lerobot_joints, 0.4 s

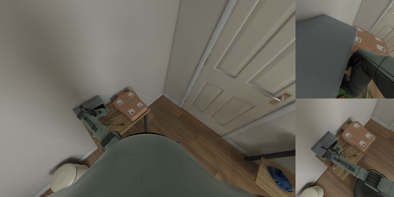R joints -51 32 55 -27 -80 109, 556 442 58, 5 31 -95, 64 -74 -21, 5, tips 21 39 128, 24 74 131, 8 54 78, -14 51 70. Torso joints 747. Base. Camera 104 -2 938, 60 -2 -80, -3 -100 0
{"j1.pos": -50.5, "j2.pos": 31.7, "j3.pos": 54.8, "j4.pos": -27.4, "j5.pos": -80.2, "j6.pos": 109.2, "grip.pos": 4, "thumb_x.pos": 21.1, "thumb_y.pos": 39.5, "thumb_z.pos": 128.3, "index_x.pos": 23.8, "index_y.pos": 73.6, "index_z.pos": 130.6, "middle_x.pos": 8.1, "middle_y.pos": 53.6, "middle_z.pos": 78.0, "ring_x.pos": -13.7, "ring_y.pos": 50.6, "ring_z.pos": 69.8, "t1.pos": 747.0, "forward.pos": 0.0, "left.pos": 0.0, "turn_left.pos": 0.0}

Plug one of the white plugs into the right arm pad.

{"j1.pos": -50.5, "j2.pos": 22.4, "j3.pos": 72.9, "j4.pos": -27.1, "j5.pos": -76.8, "j6.pos": 91.3, "grip.pos": 4, "thumb_x.pos": 21.4, "thumb_y.pos": 39.2, "thumb_z.pos": 128.3, "index_x.pos": 23.2, "index_y.pos": 73.7, "index_z.pos": 130.3, "middle_x.pos": 8.1, "middle_y.pos": 52.8, "middle_z.pos": 88.1, "ring_x.pos": -13.7, "ring_y.pos": 48.1, "ring_z.pos": 79.1, "t1.pos": 747.0, "forward.pos": 0.1, "left.pos": 0.0, "turn_left.pos": 0.0}
